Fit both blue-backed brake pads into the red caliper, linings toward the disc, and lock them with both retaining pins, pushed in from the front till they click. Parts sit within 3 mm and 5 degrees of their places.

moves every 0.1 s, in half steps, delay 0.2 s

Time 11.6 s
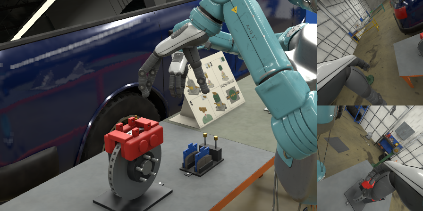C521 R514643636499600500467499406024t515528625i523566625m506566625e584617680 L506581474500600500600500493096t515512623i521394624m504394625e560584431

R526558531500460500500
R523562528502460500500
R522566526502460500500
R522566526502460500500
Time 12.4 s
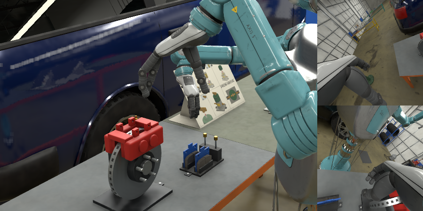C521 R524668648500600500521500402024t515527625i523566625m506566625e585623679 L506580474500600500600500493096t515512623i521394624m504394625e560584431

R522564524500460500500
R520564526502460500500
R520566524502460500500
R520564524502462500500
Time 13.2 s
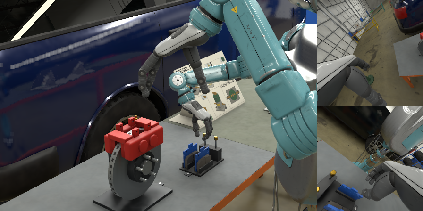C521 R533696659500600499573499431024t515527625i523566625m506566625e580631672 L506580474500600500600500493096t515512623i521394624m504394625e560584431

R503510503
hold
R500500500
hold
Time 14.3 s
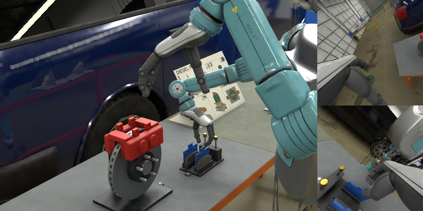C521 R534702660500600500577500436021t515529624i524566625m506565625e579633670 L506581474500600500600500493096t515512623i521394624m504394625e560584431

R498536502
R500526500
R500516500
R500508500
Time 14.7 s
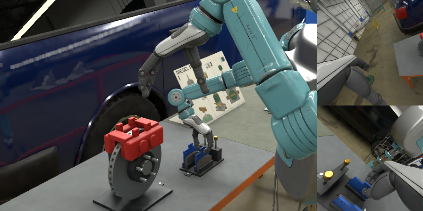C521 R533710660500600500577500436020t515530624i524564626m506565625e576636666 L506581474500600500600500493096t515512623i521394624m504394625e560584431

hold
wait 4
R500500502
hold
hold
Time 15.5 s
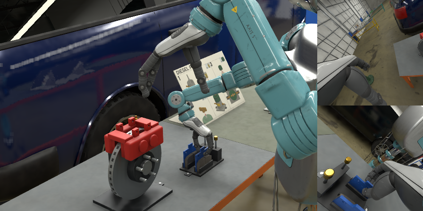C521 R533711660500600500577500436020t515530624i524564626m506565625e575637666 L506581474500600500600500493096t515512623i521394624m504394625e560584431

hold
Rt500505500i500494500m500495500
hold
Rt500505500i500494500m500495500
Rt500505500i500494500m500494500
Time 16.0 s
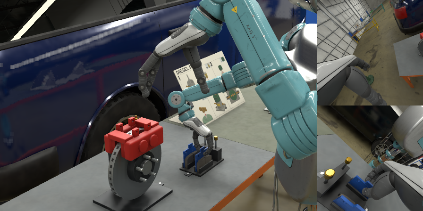C521 R533711661500600500577500436016t515531625i524562626m506562626e575637666 L506581474500600500600500493096t515512623i521394624m504394625e560584431

Rt500505500i500494500m500495500
Rt500505500i500494500m500494500
Rt500505500i500495500m500494500
Rt500503499i499497499m500498499
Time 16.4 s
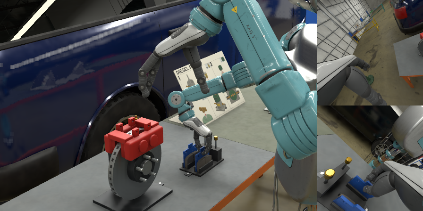C521 R533711661500600500577500436004t515537625i524555626m506556626e575637666 L506581474500600500600500493096t515512623i521394624m504394625e560584431

Rt501509496i499495497m500497497
Rt501515494i498493496m500495496
R500498500t502516494i498492497
R500492500i498492497
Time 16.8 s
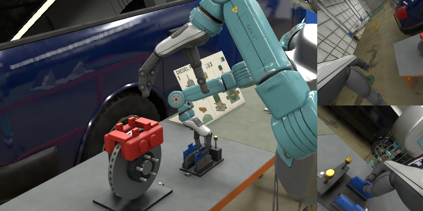C521 R533711661500600500577500436001t515538624i524554626m506554625e575637666 L506581474500600500600500493096t515512623i521394624m504394625e560584431

R500482500t501514495m499494497
R500470500
R500458500e509478521
R500446500
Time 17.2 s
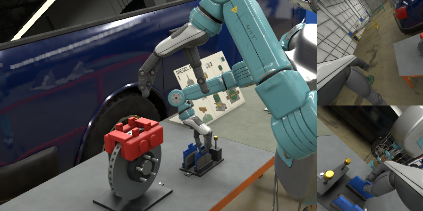C521 R533708661500600500577500436000t515539624i524554626m506554625e576636667 L506581474500600500600500493096t515512623i521394624m504394625e560584431

R500448500
R500462500
R500476500
hold
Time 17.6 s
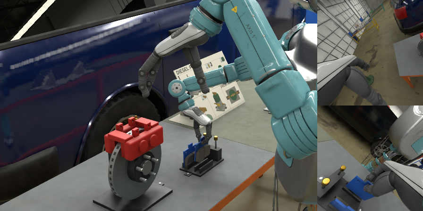C521 R534699661500600500577500436000t515539624i524553626m506554625e578631671 L506581474500600500600500493096t515512623i521394624m504394625e560584431

hold
hold
R500494498500502500500
R500486498500508500500
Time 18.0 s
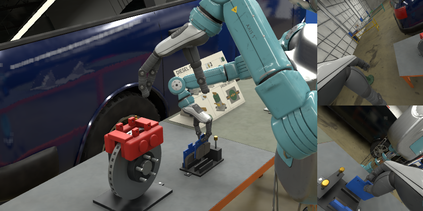C521 R533697661500600500577500436000t515539624i524553626m506554625e579631672 L506581474500600500600500493096t515512623i521394624m504394625e560584431

R497476497500518500500
R497466495500526500500
R494458493498534500500
R492452492498538498500
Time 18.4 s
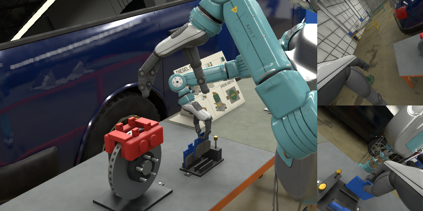C521 R533693660500600500569500428000t515539624i524553626m506554625e581630673 L506581474500600500600500493096t515512623i521394624m504394625e560584431

R491450490498538498500
R490452490500538500500
R487454489500540500500
R485454487498540500500t503514495i498492497
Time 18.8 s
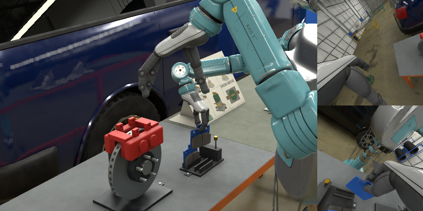C521 R531683658500600499547499412000t515539624i524553626m506554625e585626677 L506581474500600500600500493096t515512623i521394624m504394625e560584431

R482454486498538500500
R482454486498538500500
R482454486498540500500
R482456486498540500500
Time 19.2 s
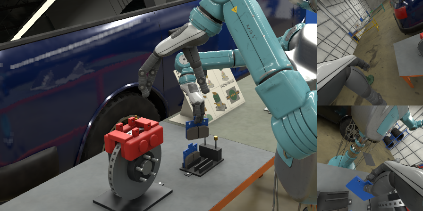C521 R528675655500600499523499403000t515539624i524553626m506554625e588624679 L506581474500600500600500493096t515512623i521394624m504394625e560584431

R482456486498538500500
R482454486498538500500
R482454486498538500500e518470514
R482454486498540500500
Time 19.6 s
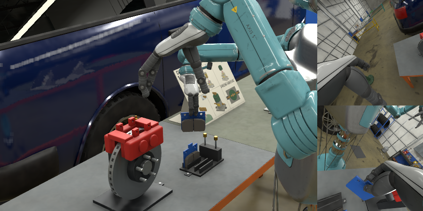C521 R524665652499600498490498400000t515539624i524553626m506554625e592619682 L506581474500600500600500493096t515512623i521394624m504394625e560584431

R482456486498540500500
R480458484498538500500
R478460483500538500500
R475460479500540502500
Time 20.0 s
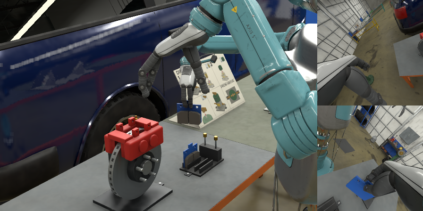C521 R520656649499600498462497407000t516539624i524553626m506554625e596613685 L506581474500600500600500493096t515512623i521394624m504394625e560584431

R475462479498540502500
R474462477498538500500
R472462478498538500500
R472464478498540502500
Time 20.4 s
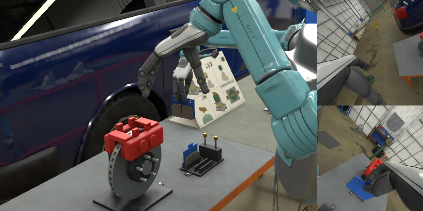C521 R515649645498600498440497420000t516539624i524553626m506554625e596611685 L506581474500600500600500493096t515512623i521394624m504394625e560584431

R472464478500540502500
R474462477500538500500
R474462477498538500500
R472468476498540502500
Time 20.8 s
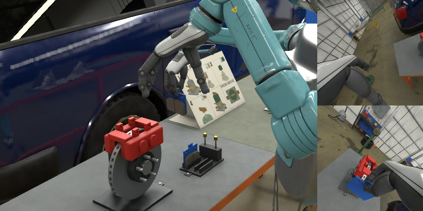C521 R508640640497600499418497443000t516539624i524553626m506554625e591612684 L506580474500600500600500493096t515512623i521394624m504394625e560584431

R471476474500540502500
R471482470500540500500
R468488466500540500500
R465494465500538502500
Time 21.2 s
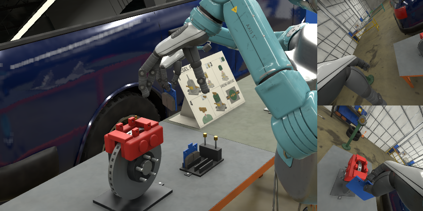C521 R502635634496600500405496469000t516539624i524553626m506554625e582614681 L506580474500600500600500493096t515512623i521394624m504394625e560584431

R465498465500538502500
R467500464500540502500
R467500464500540502500
R467500464500538502500
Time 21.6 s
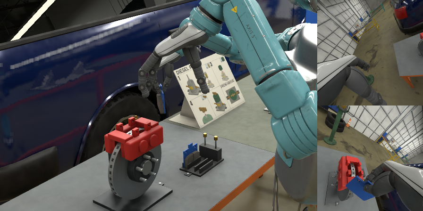C521 R495635627496600501400496497000t516539624i524553626m506554625e570618673 L506581474500600500600500493096t515512623i521394624m504394625e560584431

R465498463500538500500
R465498463500540500500
R467498464500540502500
R467500464500538502500
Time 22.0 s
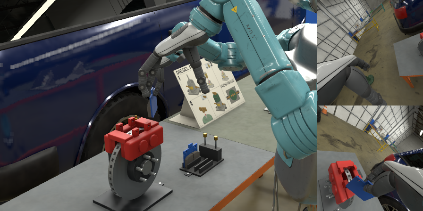C521 R487635619496600502404496526000t516539624i524553626m506554625e557620661 L506581474500600500600500493096t515512623i521394624m504394625e560584431

R467500462500538502500
R467500462500538502500
R472500465502534502500
R477502470502530502500
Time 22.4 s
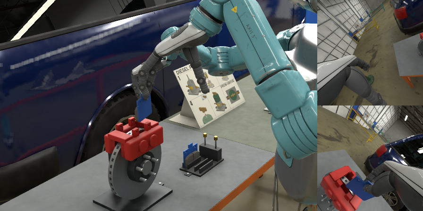C521 R481635613496600503413495549000t516539624i524553626m506554625e549620651 L506581474500600500600500493096t515512623i521394624m504394625e560584431

R483500479500522502500
R489500488500514500500i497491496
hold
R500498498
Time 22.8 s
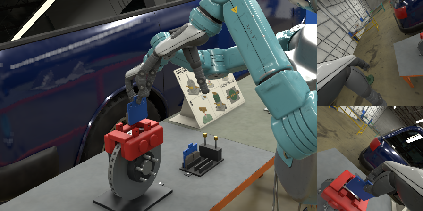C521 R476636607496600505425494565000t516539624i524553626m506554625e543618639 L506581474500600500600500493096t515512623i521394624m504394625e560584431

hold
hold
hold
hold
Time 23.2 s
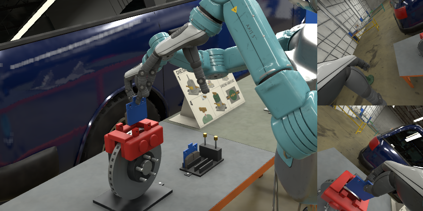C521 R476636607496600505425494566000t515539624i523553625m506554625e542618638 L506581474500600500600500493096t515512623i521394624m504394625e560584431

hold
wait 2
R502502500502498502500
R504508499503498503500
R505518497503498503500
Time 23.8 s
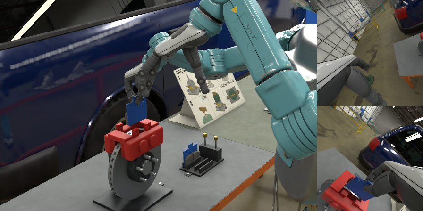C521 R476636607496600505425493566000t515539624i523553625m506554625e542618638 L506581474500600500600500493096t515512623i521394624m504394625e560584431

R505526497503498503500e508512508
R505532497502498502500e508514508
R505534497e507516505
R503538497e509518502
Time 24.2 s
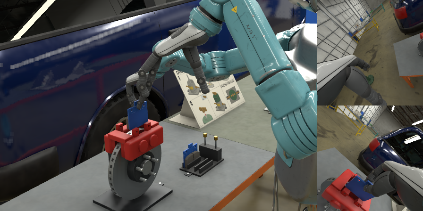C521 R477642607494600507424490565000t515539624i523553625m506554625e544621639 L506581474500600500600500493096t515512623i521394624m504394625e560584431

R502538500
R502542500
R500544500
R498538500
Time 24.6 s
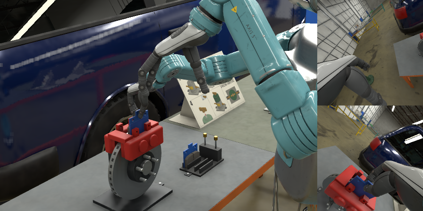C521 R477650606494600507424491565000t515539624i523553625m506554625e546625640 L506581474500600500600500493096t515512623i521394624m504394625e560584431

R500530500
R502518500
R500508500
R500502500
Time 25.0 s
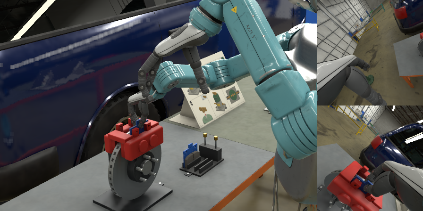C521 R477657606494600507424491565000t515539624i523553625m506554625e548628640 L506581474500600500600500493096t515512623i521394624m504394625e560584431

hold
hold
hold
R500500500t501507498i499496499m500497499
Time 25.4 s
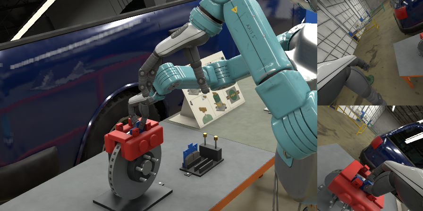C521 R477658606494600507424491565000t515539624i523554626m506554625e548629640 L506581474500600500600500493096t515512623i521394624m504394625e560584431

Rt499500500i500499500m500499500
Rt500499500i500501500m500501500
Rt500498500i500502500m500502500
Rt500498500m500503500
Rt500498500i500503500m500503500
Rt500492500i500509500m500508500
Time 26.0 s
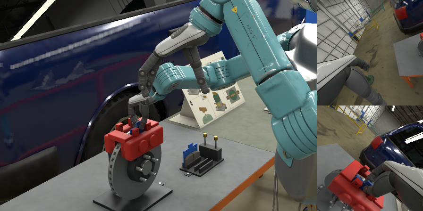C521 R477658606494600507424491565005t515536624i523556626m506556625e548629640 L506581474500600500600500493096t515512623i521394624m504394625e560584431

Ri500510500m500508500
hold
hold
hold
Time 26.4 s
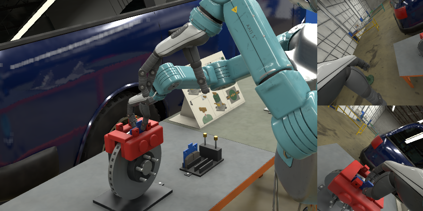C521 R477658606494600507424491565019t515530624i523564626m506564625e548629640 L506581474500600500600500493096t515512623i521394624m504394625e560584431

hold
R500496500
R500488500
R503474503
R506462509
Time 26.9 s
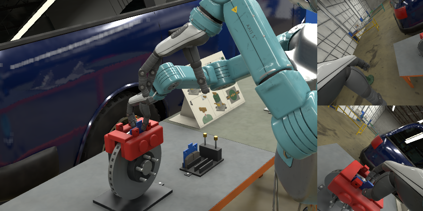C521 R477657606494600507424491565022t515528624i523566626m506565626e547628640 L506581474500600500600500493096t515512623i521394624m504394625e560584431

R516456525
R530460542500500498500
R542468560e526488562
R554480574497500497500
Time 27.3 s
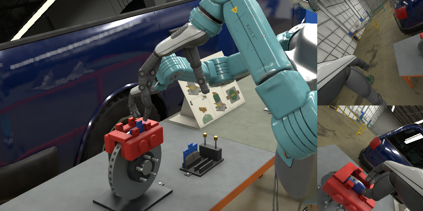C521 R480649610494600507424491564022t515528624i523566626m506565626e547626642 L506581474500600500600500493096t515512623i521394624m504394625e560584431

R558492583
R558506583497500497500
R555522580
R552540576497498497500
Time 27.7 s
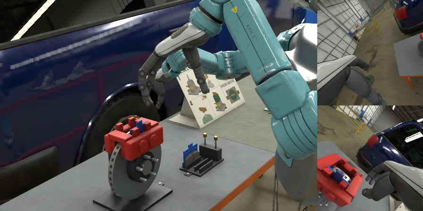C521 R491646626495600506424492565022t515528624i523566626m506565626e556625657 L506581474500600500600500493096t515512623i521394624m504394625e560584431

R547558571
R544568568e583492557
R542572568498500498500
R542574568497500497500
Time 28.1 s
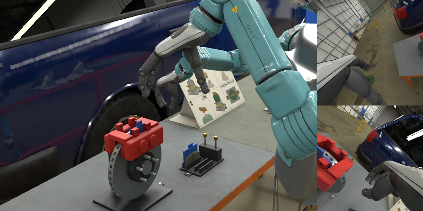C521 R503658643496600504423495564022t515528624i523566626m506565626e577626674 L506581474500600500600500493096t515512623i521394624m504394625e560584431

R542574566
R541574564498500498500
R540574559498500498500
R534572552498500498500
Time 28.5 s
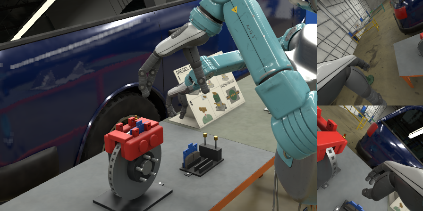C521 R511671655498600502423497564022t515528624i523566626m506565626e590623680 L506580474500600500600500493096t515512623i521394624m504394625e560584431

R530570540
R524568534500500498500
R520564526
R517556521498498498500
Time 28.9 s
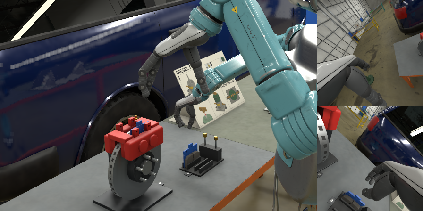C521 R519688666499600501423499564022t515528624i523566626m506565626e600619684 L506581474500600500600500493096t515512623i521394624m504394625e560584431

R514544515
R509528510
R503516505
hold
